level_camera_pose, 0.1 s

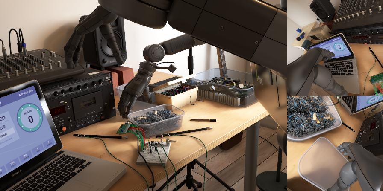R -49 424 1066, -8 98 18, -65 9 -75, 96, tips 14 -23 117, 21 116 118, 4 116 120, -13 112 119, -28 108 100. L -128 155 729, 0 100 0, 100 0 -7, 96, tips 15 12 123, 21 -106 124, 4 -106 125, -13 -107 122, -28 -104 102. Camera 442, -2 33 94, 100 7 0
R488606516492598518435509425096t500500500i500500500m500500500r500500500l500500500 L468539432500600500600500493096t500500500i500500500m500500500r500500500l500500500

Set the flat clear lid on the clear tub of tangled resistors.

R487604516501596529436523427096i500498501m499499500l500501500
